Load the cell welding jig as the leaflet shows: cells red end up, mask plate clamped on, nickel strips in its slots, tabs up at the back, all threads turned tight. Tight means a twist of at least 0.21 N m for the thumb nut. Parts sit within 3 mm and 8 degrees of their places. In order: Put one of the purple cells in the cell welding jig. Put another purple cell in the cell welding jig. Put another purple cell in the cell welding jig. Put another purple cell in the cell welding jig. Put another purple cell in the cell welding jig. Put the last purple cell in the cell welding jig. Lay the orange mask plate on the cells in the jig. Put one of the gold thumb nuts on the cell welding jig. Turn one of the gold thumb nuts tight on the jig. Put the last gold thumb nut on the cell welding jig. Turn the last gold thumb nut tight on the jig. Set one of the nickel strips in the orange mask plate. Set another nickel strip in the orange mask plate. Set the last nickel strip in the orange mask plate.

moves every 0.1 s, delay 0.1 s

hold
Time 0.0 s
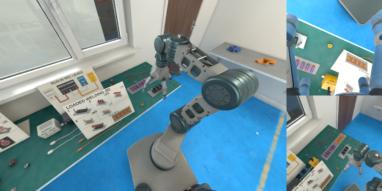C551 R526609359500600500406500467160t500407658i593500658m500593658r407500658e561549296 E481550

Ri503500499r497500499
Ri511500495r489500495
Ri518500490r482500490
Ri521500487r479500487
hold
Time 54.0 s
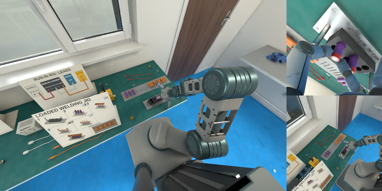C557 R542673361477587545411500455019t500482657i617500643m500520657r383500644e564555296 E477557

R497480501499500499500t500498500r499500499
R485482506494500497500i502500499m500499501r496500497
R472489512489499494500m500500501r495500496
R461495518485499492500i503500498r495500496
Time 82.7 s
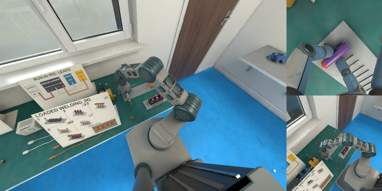C558 R463683372500600500589500546014t500484658i613500647m500517658r387500647e512579337 E477557

R508486507500481500500
R513492511500470500500
R517497514500461500500e511498504
R519499516500456500500e512500505
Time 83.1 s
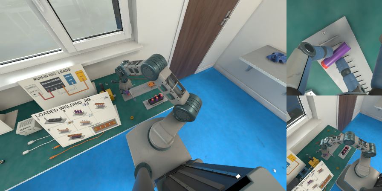C557 R468679376500600500563500577014t500484658i612500647m500517658r387500647e516576338 E477557

R520500517500454499500e510500506
R520500516500454499500e509501506
R519500516500454500500
R520501516500454500500
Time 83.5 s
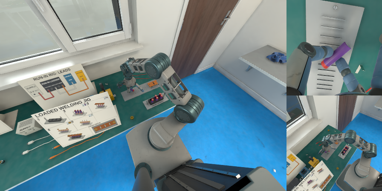C557 R476680383500600500500500600014t500484658i612500647m500517658r387500647e520577341 E477557

R519500517500454500500
R519500517501454500500
R520500516501454500500e510503505
R520500516500454499500
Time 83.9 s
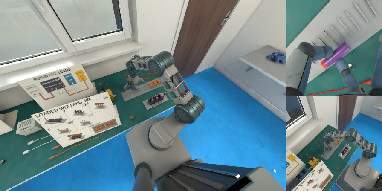C558 R485680390500600500437500578014t500484658i612500647m500517658r387500647e525577344 E477557

R520500516500454499500
R519500516500454500500
R519500516500454500500
R519500516500454500500e510505507
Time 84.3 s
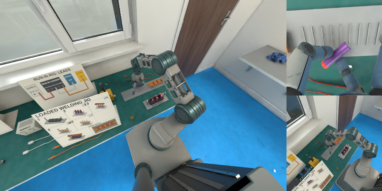C557 R493680397500600500402500520014t500484658i612500647m500517658r387500647e529577347 E477557

R519500516500454500500e510505506
R518500514501460500500e509504505
R513500511501469500500
R508500507501480499500
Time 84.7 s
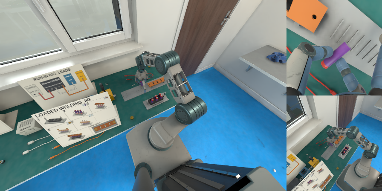C557 R500680403500600500407499463014t500484658i612500647m500517658r387500647e533579349 E477557

R504500503500491499500
hold
hold
hold
R499508500m500495498
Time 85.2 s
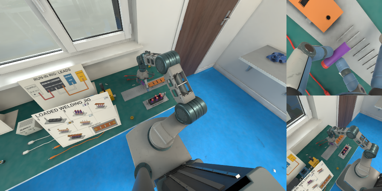C557 R501680404500600500411500455014t500484658i612500647m500517658r387500647e533579350 E477557

R499515501m500496498
R499515501t500503499i502500499r498500499
R500511501t500502499m500497499
R500506500t500501500i500500499m500499500r500500499
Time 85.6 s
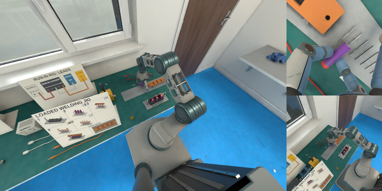C558 R501685404501600500410500455014t500484658i614500647m500517658r386500647e532582352 E477557

Rt500499500i499500501m500501500r502500501
R500501499500499501500t500496500i498500501m500503500
Rm500504500
R500500500500500500500t500497500i499500500m500503500
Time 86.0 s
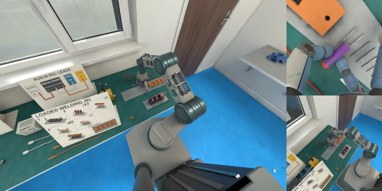C557 R501686404500600500411500455018t500482658i613500647m500519658r387500647e532582352 E477557

hold
hold
R500500501
R497500506502500501500
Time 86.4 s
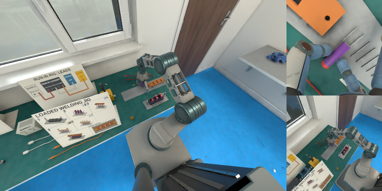C557 R501686404500600500411500455022t500480658i612500647m500521658r388500647e532582352 E477557

R494500511504500502500
R494502511504500502500
R496504508
hold
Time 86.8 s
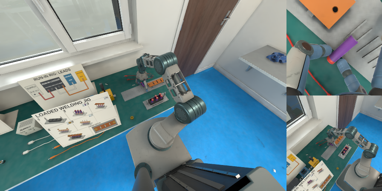C557 R499687409498600504411500455022t500480658i612500647m500521658r388500647e531583353 E477557

Ri506500496m500499500r494500496
Rr493500495
Rt500506500i511500491m500494500r490500491
hold
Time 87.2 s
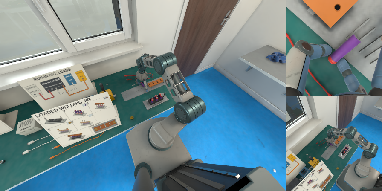C557 R499687409498600504411500455019t500481658i619500643m500519658r381500642e531584353 E477557

Rt500506500m500494500
Rt500502498i502500499m500497498
R500498499t500502498i498500502r501500500
R501491498i496500503r502500501
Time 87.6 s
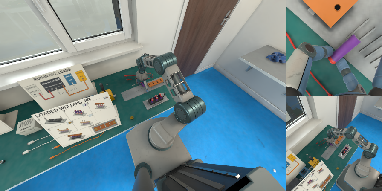C558 R499687408498600504411500455015t500484658i624500638m500518658r377500639e531583353 E477557

R502485496499500499500i496500503r503500503
R503484494498500499500
R503485493498500499500i499500501r503500502
R505486491498500499500e506494491
